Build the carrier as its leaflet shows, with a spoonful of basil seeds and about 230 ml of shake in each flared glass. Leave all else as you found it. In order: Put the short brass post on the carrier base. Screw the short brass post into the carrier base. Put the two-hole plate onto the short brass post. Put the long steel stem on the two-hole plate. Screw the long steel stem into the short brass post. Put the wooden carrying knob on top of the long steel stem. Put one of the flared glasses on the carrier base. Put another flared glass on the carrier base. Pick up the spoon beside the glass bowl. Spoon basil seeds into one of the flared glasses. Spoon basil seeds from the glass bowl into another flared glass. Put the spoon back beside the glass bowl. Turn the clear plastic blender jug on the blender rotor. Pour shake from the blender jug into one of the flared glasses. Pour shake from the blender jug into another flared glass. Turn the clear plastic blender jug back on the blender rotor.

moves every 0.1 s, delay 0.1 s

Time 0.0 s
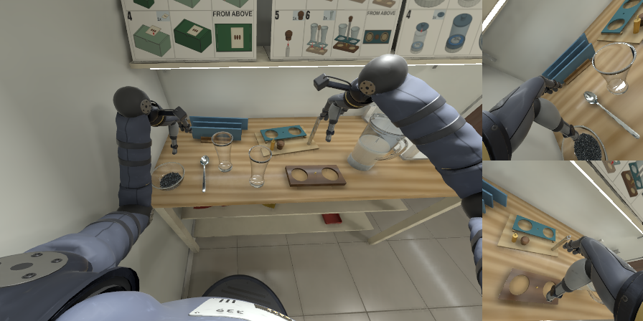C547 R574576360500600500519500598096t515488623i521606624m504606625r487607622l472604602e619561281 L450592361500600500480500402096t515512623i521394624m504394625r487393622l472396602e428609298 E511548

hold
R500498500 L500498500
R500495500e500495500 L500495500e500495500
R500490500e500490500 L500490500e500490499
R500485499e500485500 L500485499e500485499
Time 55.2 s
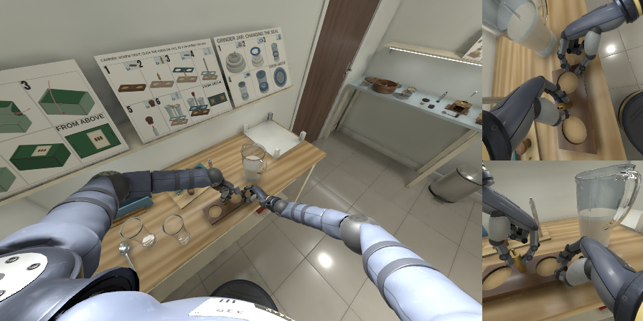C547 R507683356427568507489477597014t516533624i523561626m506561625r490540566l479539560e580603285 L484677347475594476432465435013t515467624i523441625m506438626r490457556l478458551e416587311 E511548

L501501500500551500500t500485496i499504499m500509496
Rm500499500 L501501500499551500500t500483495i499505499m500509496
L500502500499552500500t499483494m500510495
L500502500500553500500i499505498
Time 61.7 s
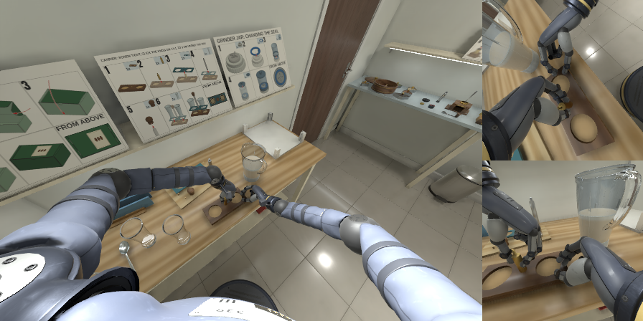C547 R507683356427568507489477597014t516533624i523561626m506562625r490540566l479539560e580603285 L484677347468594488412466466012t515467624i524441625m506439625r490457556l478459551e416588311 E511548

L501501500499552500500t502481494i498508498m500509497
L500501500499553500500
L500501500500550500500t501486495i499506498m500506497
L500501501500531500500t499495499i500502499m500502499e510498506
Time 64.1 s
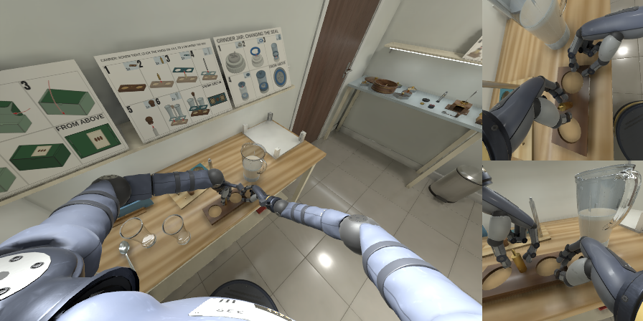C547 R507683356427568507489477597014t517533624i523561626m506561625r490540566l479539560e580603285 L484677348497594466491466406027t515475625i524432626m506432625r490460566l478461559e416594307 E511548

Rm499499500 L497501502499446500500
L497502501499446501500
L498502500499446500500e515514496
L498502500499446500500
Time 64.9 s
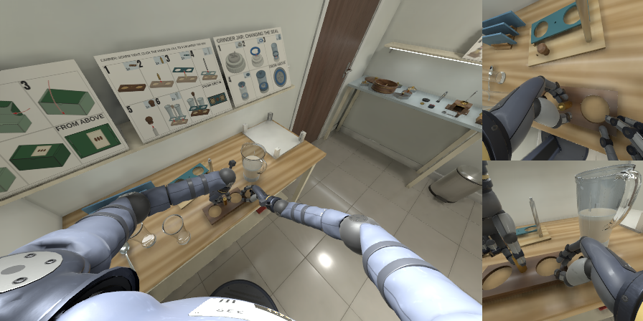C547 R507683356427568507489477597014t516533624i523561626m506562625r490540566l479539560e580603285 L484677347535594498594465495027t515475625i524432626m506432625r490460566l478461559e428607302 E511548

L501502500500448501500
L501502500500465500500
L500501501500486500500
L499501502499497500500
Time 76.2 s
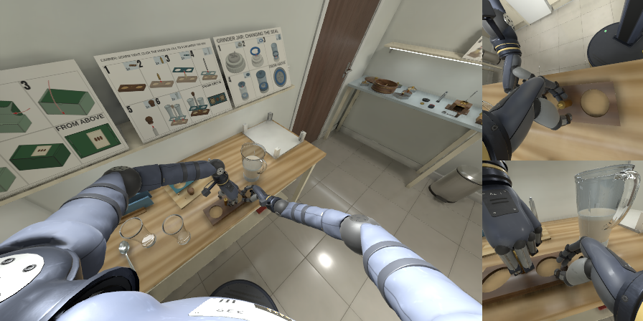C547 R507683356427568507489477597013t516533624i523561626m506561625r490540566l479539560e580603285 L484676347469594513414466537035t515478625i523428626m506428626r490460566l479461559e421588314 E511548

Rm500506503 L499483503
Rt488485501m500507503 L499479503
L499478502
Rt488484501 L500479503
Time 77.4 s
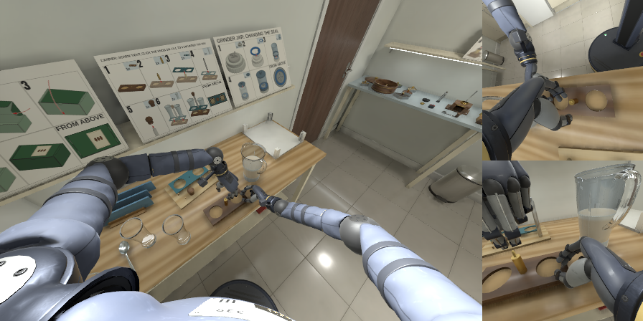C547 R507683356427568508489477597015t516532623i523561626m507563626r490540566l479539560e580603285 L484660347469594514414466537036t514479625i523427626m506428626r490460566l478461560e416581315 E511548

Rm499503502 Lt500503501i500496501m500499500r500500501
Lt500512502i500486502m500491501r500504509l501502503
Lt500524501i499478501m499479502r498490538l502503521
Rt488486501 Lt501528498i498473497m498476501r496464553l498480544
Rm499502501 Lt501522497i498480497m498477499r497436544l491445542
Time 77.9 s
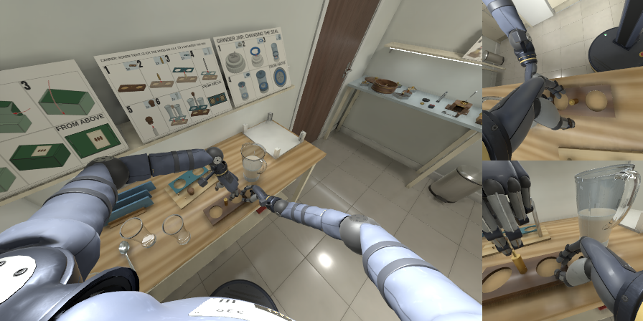C547 R507683356427568507489477597015t516533624i523561626m506563626r490540566l479539560e580603285 L484660347469594514414466537086t515505625i522401626m505406627r487442613l479456595e416581315 E511548

Lm498484497l491439523
Rm499501501 Lm499491498r501471503l496457501
Lr501486498l500480493
Ll501491495
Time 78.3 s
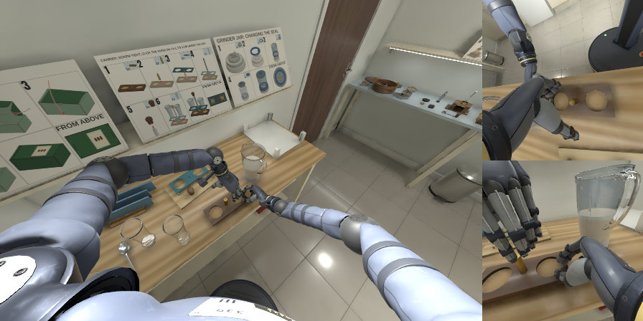C547 R507683356427568507489477597015t516533624i523561626m506563626r490540566l479539560e580603285 L484660347469594514414466537096t515512623i521395624m504394625r487399623l472401605e416581315 E511548

Rt488487501
Rm500500501
hold
hold
Rt488487501m499500500
hold
Rt488488501m499499500
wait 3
Rm500498500
hold
Rt489488501m500498499
hold
Rm499497499
hold
Rt488488502
hold
Rm499496499
Rt488488501
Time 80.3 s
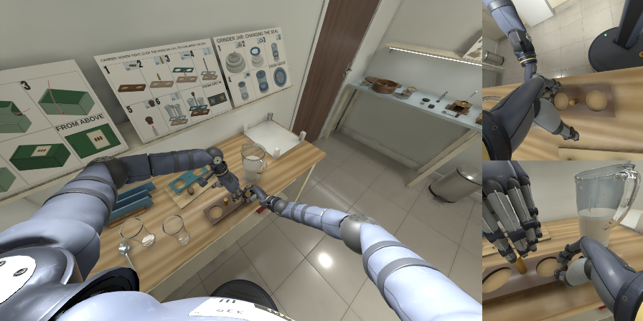C547 R507683356427568507489478597014t517533625i523561626m506562626r490540566l479539560e580603285 L484660347469594514414466537096t515512623i521395624m504394625r488393622l473398603e416581315 E511548

R499512496 L499502503500499500500
R499509496 L499502502500496499500
R500504496 L498503501500492498500
R501497494t489488500m500497499 L497503500501488498500
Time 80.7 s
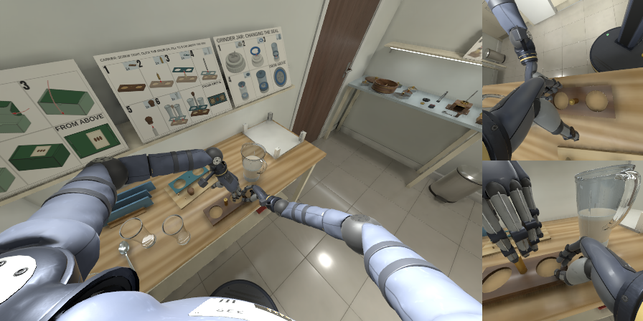C547 R507682355428569507488478597013t514532625i523561626m506559625r490540566l479539560e582603283 L484661346469594511410467529096t515512623i521395624m504394625r488393622l473398603e415582313 E511548

R507492489m501500500 L497502499501486498500
R514489483m501502500 L498501498502484497500
R522489476t501500500 L497502497502482497500l499498499e488499493
R527492470t507508500 L497503497502482497500
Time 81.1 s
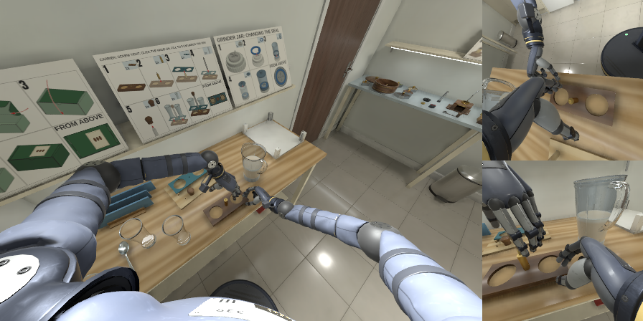C547 R514678347428569507488479597023t507523625i523561626m506561625r490540566l479539560e594604276 L482662345471595506405470505096t515512623i521395624m504394625r488393622l472397603e410582310 E511548

R527496469t508510500 L497503498502481497500
R523499472t506508499 L496504498502481496500
R516500480 L495504498502481496500
R510500488 L496504498502481497500
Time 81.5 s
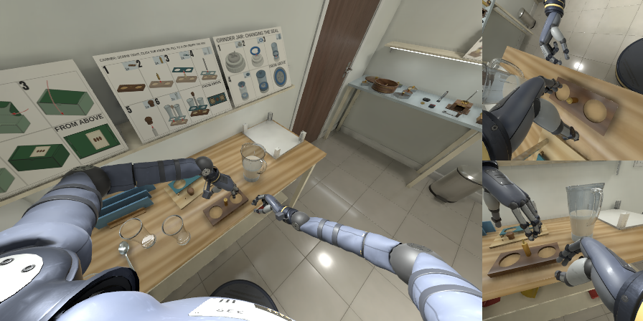C547 R523678337428569507488479597014t514532625i523561626m507561625r490540566l479539560e606604265 L481663345474597502405475480096t515512623i521395624m504394625r488393622l472396602e405583306 E511548

Rt501500500 L495504499502481497500
L494503501502481496500
R500500500 L491503503502481496500
L489503506502481497500
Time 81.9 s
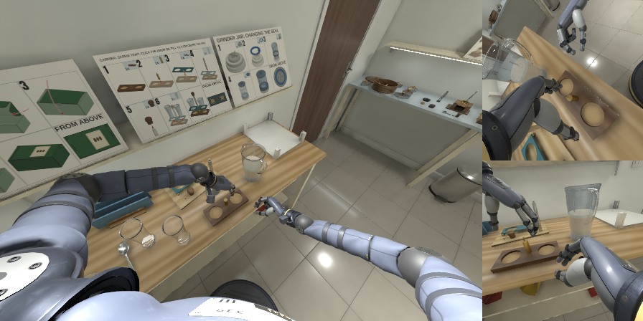C547 R524677336428569507488479597014t515532625i523561626m507561625r490540566l479539560e608604265 L478665345480598497415481450096t515512623i521395624m504394625r488393622l472396602e401585301 E511548

L489503507502482497500
L488503508502483497500
L488504509501483497500
L487504510501482497500e495502494
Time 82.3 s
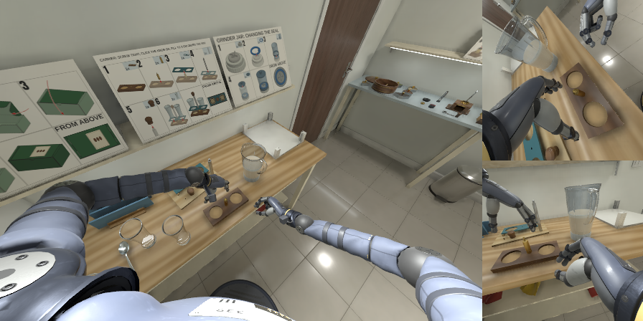C547 R524677336428569507488479597014t515532625i523561626m507561625r490540566l479539560e608604265 L474666348485599495428486432096t515512623i521395624m504394625r488393622l472396602e398587297 E511548

L486503510502481497500
L486503510502481497500
L487503510502481497500
L486503510502481497500
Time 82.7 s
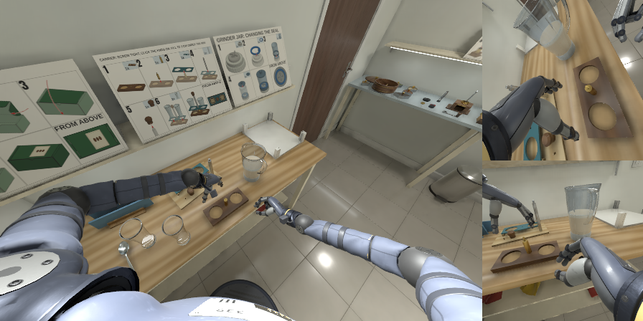C547 R524677336428569507488479597014t515532625i523561626m507561625r490540566l479539560e608604265 L468667353491599494450490414096t515512623i521395624m504394625r488393622l472396602e396589294 E511548

L487503509502482497500
L487503509502482497500
L487503509502482497500
L487503509502483497500
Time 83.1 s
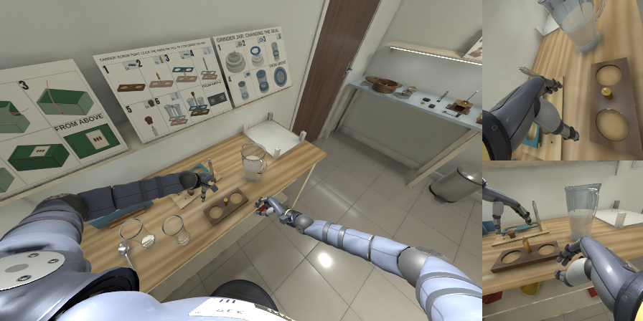C547 R524677336428569507488479597014t515532625i523561626m507561625r490540566l479539560e608604265 L462668357497600495476495403096t515512623i521395624m504394625r488393622l472396602e395592290 E511548

L486503510502483498500
L485503513502482497500
L483504515502481497500
L480504518502481497500e504503501
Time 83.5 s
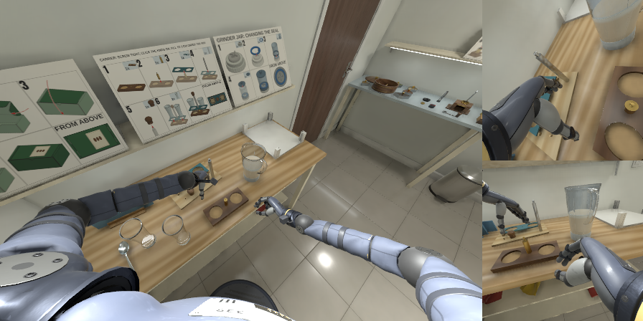C547 R524677336428569507488479597014t515532625i523561626m507561625r490540566l479539560e608604265 L455670363503600499506498400096t515512623i521395624m504394625r488393622l472396602e396595289 E511548

L478503520502481497500
L477502522502481497500
L477504522502481497500
L477504522502481497500
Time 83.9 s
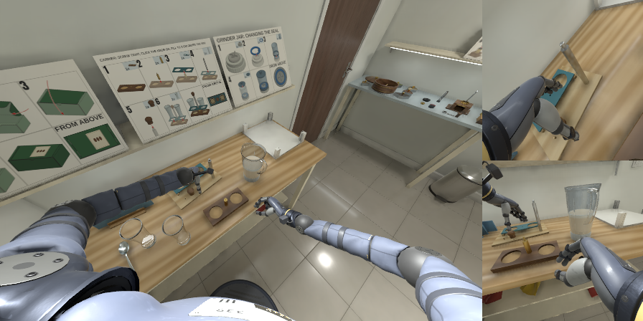C547 R524678336428569507488479597014t515532625i523561626m507561625r490540566l479539560e608604265 L446671372508600502531500405096t515512623i521395624m504394625r488393622l472396602e399596289 E511548

L477503522502481497500
L477502522502481497500
L479503520502482497500
L480503519502483498500
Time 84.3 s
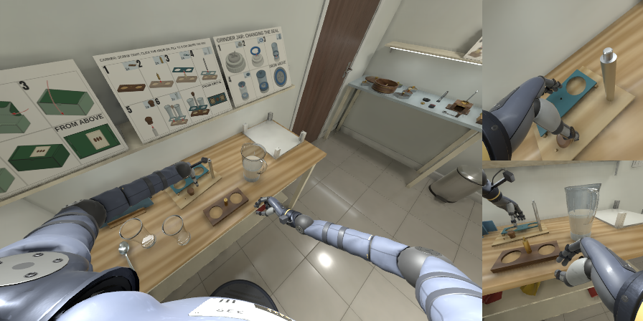C547 R524677336428569507488479597014t515532625i523561626m507561625r490540566l479539560e608604265 L437673381511599508556500417096t515512623i521395624m504394625r488393622l472396602e403599292 E511548

L482502517502485498500
L485501515501487498500
L489501510501491499500
L494501506501495500500
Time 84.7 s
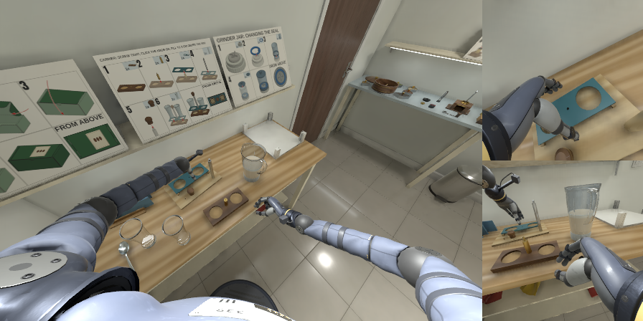C547 R524678336428569507488479597014t515532625i523561626m507561625r490540566l479539560e608604265 L430673387512599512571499429096t515512623i521395624m504394625r488393622l472396602e408600295 E511548

L497500503501497500500
hold
L500500500500500500500
hold
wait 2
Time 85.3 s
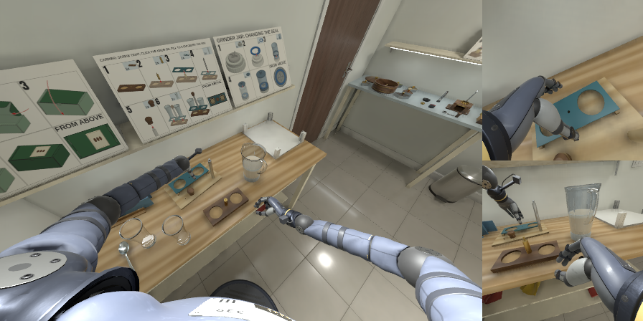C547 R524678336428569507488479597014t515532625i523561626m507561625r490540566l479539560e608604265 L429674388512598512572500431096t515512623i521395624m504394625r488393622l472396602e409601295 E511548

hold
L500499499
L500498498
hold
L500499499
L500500499
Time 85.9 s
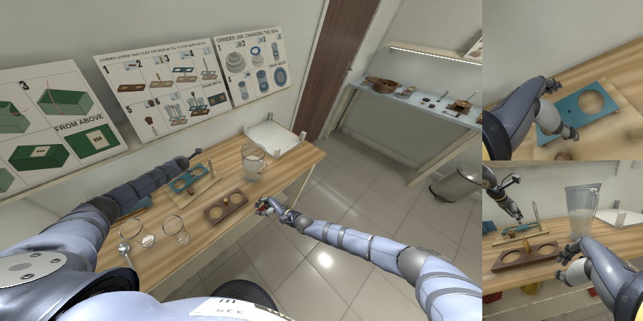C547 R524678336428569507488479597014t515532625i523561626m507561625r490540566l479539560e608604265 L429673388512598512572500431096t515512623i521395624m504394625r488393622l472396602e408601295 E511548

hold
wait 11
L500504500e500499502
L499510499e502500502
L499514499
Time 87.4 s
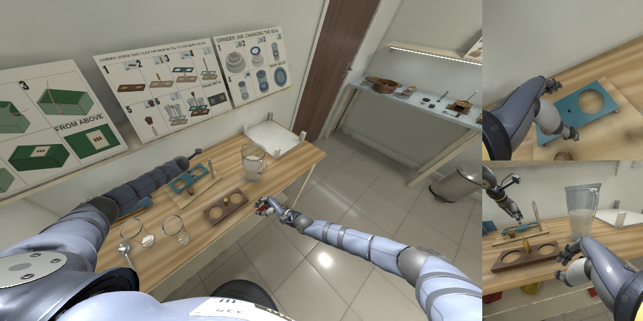C547 R524677336428569507488479597014t515532625i523561626m507561625r490540566l479539560e608604265 L429674388512598512572500431096t515512623i521395624m504394625r488393622l472396602e408600295 E511548

L499518499500499500500
L500518499
L500516499
L500511500
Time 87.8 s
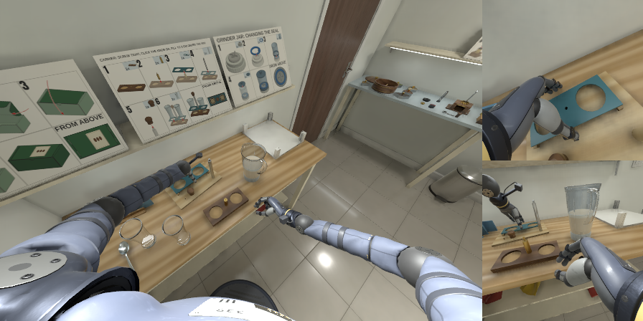C547 R524677336428569507488479597014t515532625i523561626m507561625r490540566l479539560e608604265 L429682387512598512573500432096t515512623i521395624m504394625r488393622l472396602e412603295 E511548

L501508500
hold
hold
hold
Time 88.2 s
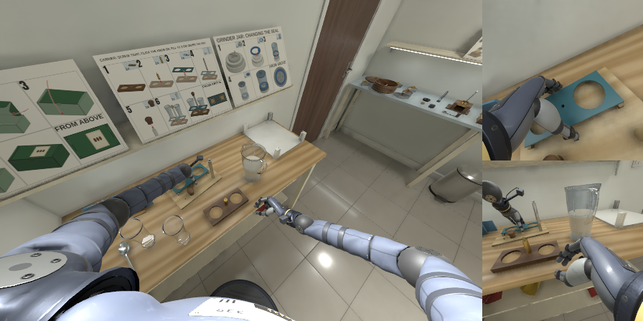C547 R524677336428569507488479597014t515532625i523561626m507561625r490540566l479539560e608604265 L429685387512598513573500432096t515512623i521395624m504394625r488393622l472396602e414604295 E511548

Lt500489502i500509501m500505500r500505500l500503502
hold
Li500508501m500505500l500503502
Lt500494500i500506500m500505500r500504500l501504502
Lt499500500i500501500m500505500
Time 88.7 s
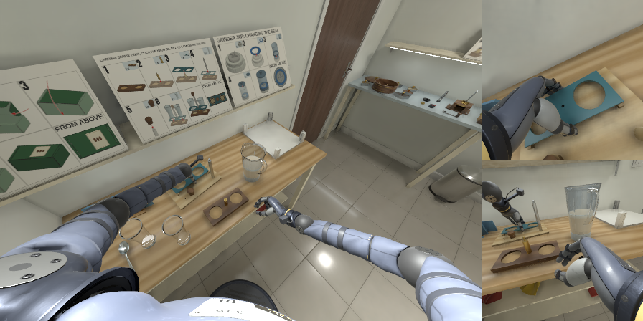C547 R524677336428569507488479597014t515532625i523561626m507561625r490540566l479539560e608604265 L429685387512598513573500432087t515503624i521402625m504399625r488398622l472399604e414604295 E511548

Lm500505500r500504500l500504502
Lm500505500r500504500l500503502
Lt500499500m500501500l500503502
Lt501490501i500507501m500501500r500507500l500505502
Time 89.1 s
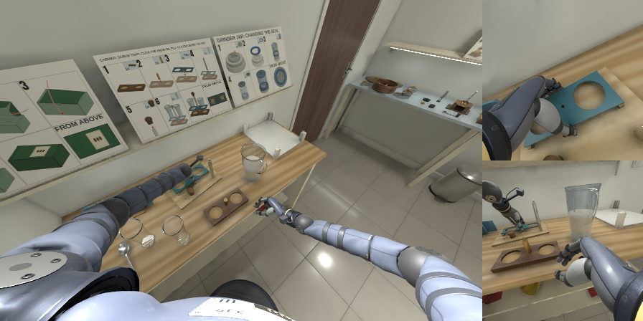C547 R524677336428569507488479597014t515532625i523561626m507561625r490540566l479539560e608604265 L429685387512598513573500432086t515505624i521403625m504404625r488403622l472404607e414604295 E511548

Lt501480501i499511501m500503500
Lt501474501i499514501m500506500r500502500
Lt499475501r500502500
Lt499475500i500514501m500506500l501503501
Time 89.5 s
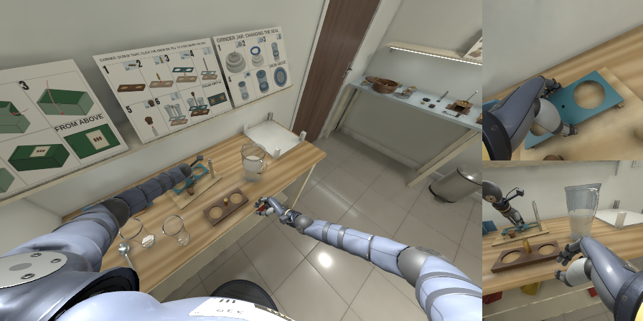C547 R524677336428569507488479597014t515532625i523561626m507561625r490540566l479539560e608604265 L429685387512598513573500432082t516502624i521405625m504405625r487405622l472407608e414604295 E511548

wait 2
L500497500t498475500
L500494500
L499489499
L499484497
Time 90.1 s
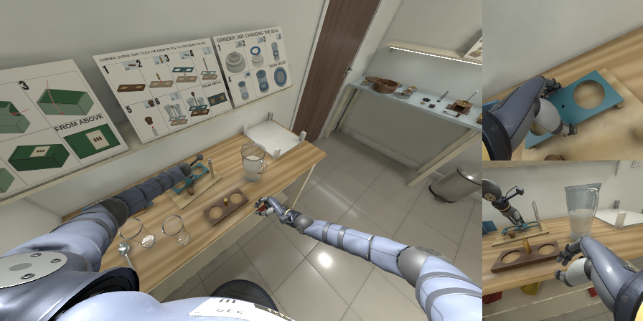C547 R524678335428569506488479597014t515532625i523561626m507561625r490540566l479539560e608604265 L429681387512598513573500432082t515502624i521405625m504405625r487405622l472407608e412603295 E511548

L498477494
L497472490
L495465484
L494460478e467480487
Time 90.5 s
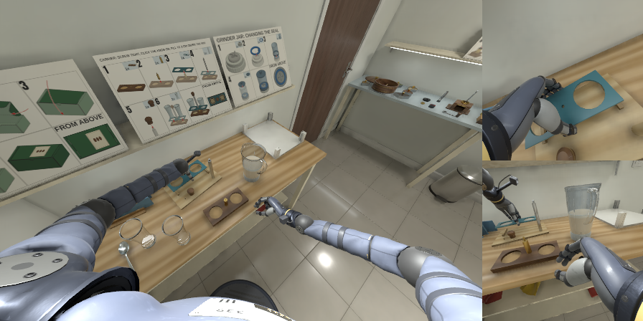C547 R524678335428569506488479597014t515532625i523561626m507561625r490540566l479539560e608604265 L428670383512598513573500432082t515502624i521405625m504405625r487405622l472407608e403599291 E511548

L493456474e465475486
L494455473
L497456472499501500500
L502458472t497476500m501506500r501503500l500502501
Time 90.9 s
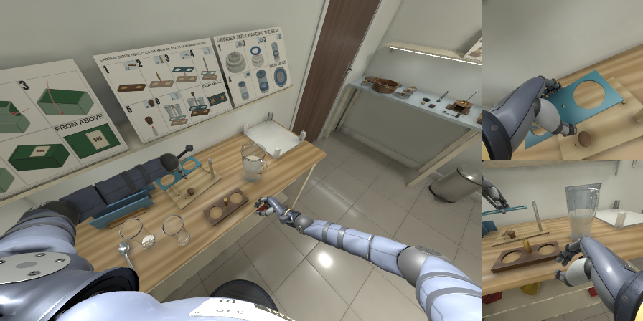C547 R524677336428569506488479597014t515532625i523561626m507561625r490540566l479539560e608604265 L426651371512598513573500431082t515502624i521405625m504405625r487405622l472407608e389589285 E511548

L511460472
L519463472
L525468473l501501500
L529471474
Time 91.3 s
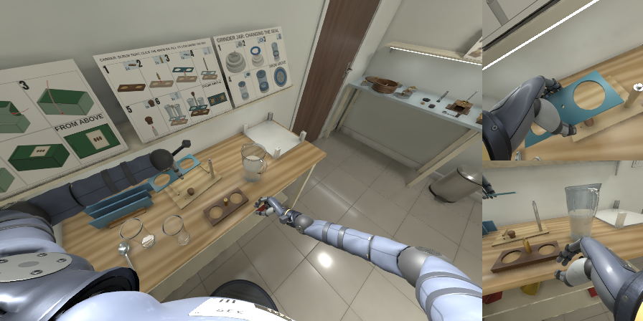C547 R524677336428569507488479597014t515532625i523561626m507561625r490540566l479539560e608604265 L434634358511599513573500431082t514502624i521405625m504405625r488405622l473407608e385583282 E511548

L533471474e504501508
L534472473500501499500t500475501m500506500l499502501e509503511
L534479474e513509512
L534490476499501500500e518515514
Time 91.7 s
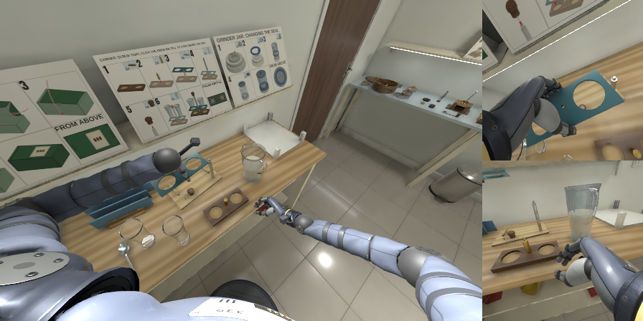C547 R524677336428569507488479597014t515532625i523561626m507561625r490540566l479539560e608604265 L446624348512598513572500431082t513502624i521405625m504405625r488404621l473409608e388585286 E511548

L533506481499502500500
L531520485
L530534487500503500500t501475500i500514501r500505501l499500500
L529541489500503500500
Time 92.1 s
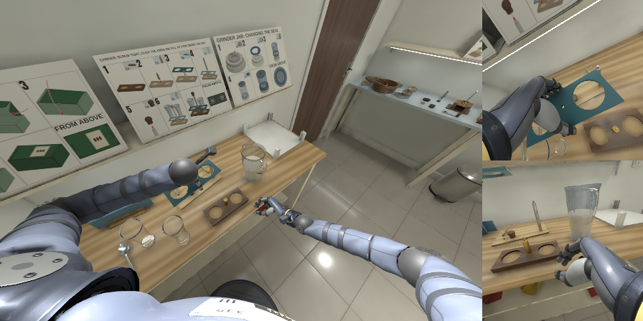C547 R524677336428569507488479597014t515532625i523561626m507561625r490540566l479539560e608604265 L461634340512599512569500428082t514502624i521405625m504405625r488404622l473408608e397595289 E511548

L528544489500503500500
L528544489500503499500t501475500r500503500e520521497
L526542490500503499500
L524539491500503500500
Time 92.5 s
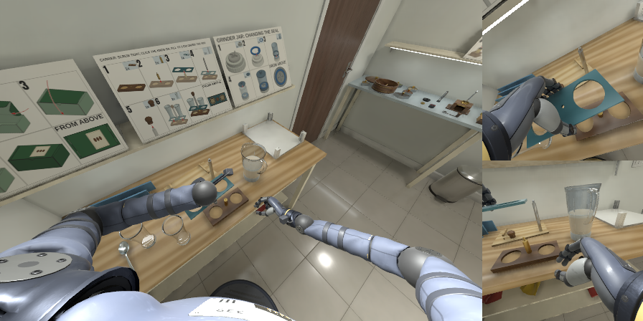C547 R524677336428569507488479597014t515532625i523561626m507561625r490540566l479539560e608604265 L472651337513598512567500425082t514502624i521405625m504405625r488404622l473409608e406605287 E511548

L521534491500502500500
L518528493500502500500
L513519495
L508511497
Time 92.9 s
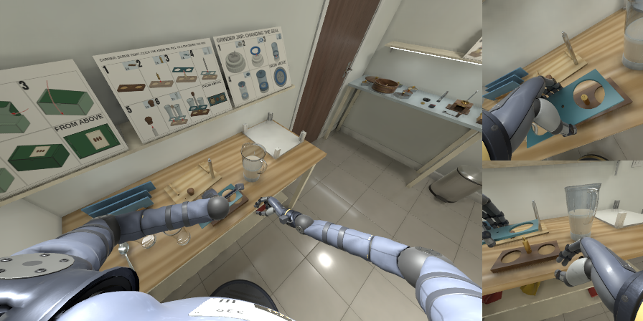C547 R524677336428569507488479597014t515532625i523561626m507561625r490540566l479539560e608604265 L480663334513599511564500424082t514502624i521405625m504405625r488404622l473409608e413611286 E511548

L503505498r500504500l498499500
hold
hold
L501500503
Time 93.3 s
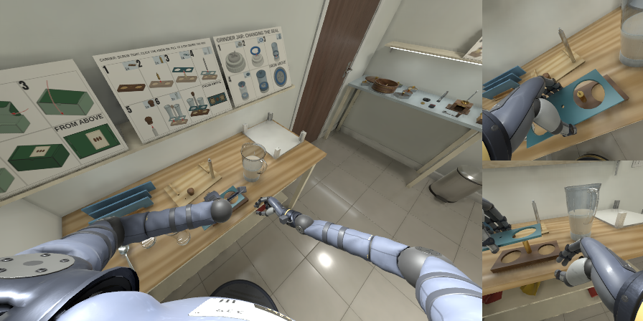C547 R524677336428569507488479597014t515532625i523561626m507561625r490540566l479539560e608604265 L481665333513599511564500424082t514502624i521405625m504405625r487404622l472407608e414612285 E511548

L503501507t501475501r501505501l499499500e504498506
L505502510499501501500
L507502512498501502500
L508502515r500503500l500499500
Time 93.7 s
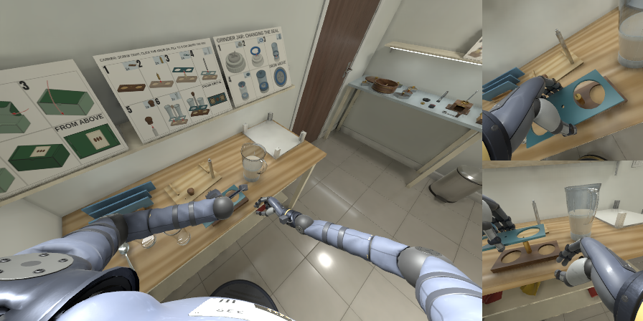C547 R524678336428569507488479597014t515532625i523561626m507561625r490540566l479539560e608604265 L483666338512599509564500423082t515502624i521405625m504405625r488405622l472407608e416611288 E511548

L508502516499500501500
L507503515499500502500
L507503513499500502500l500498499
L505502510499500501500r500504501l500501500
